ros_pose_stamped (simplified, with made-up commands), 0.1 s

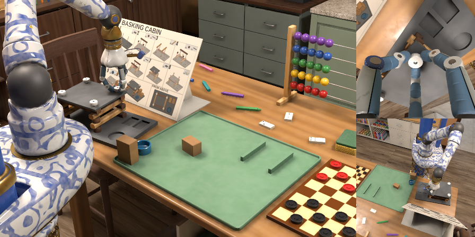R 512 36 130, 0 0 -100, -100 3 0, 20, tips 0 -19 146, 16 9 147, -16 9 147. Base. Camera -786 -801 840, 79 37 -48, 41 -91 -4
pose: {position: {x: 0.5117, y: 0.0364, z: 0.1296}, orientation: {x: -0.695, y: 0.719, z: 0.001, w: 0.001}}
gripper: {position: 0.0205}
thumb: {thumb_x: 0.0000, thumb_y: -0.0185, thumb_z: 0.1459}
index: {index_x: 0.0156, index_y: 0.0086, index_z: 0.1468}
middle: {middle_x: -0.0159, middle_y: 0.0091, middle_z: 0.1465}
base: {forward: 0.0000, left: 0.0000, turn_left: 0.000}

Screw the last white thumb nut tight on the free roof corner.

pose: {position: {x: 0.5117, y: 0.0365, z: 0.1304}, orientation: {x: -0.574, y: 0.819, z: 0.000, w: -0.001}}
gripper: {position: 0.0202}
thumb: {thumb_x: 0.0000, thumb_y: -0.0195, thumb_z: 0.1459}
index: {index_x: 0.0157, index_y: 0.0091, index_z: 0.1468}
middle: {middle_x: -0.0164, middle_y: 0.0095, middle_z: 0.1470}
base: {forward: 0.0001, left: -0.0001, turn_left: -0.001}
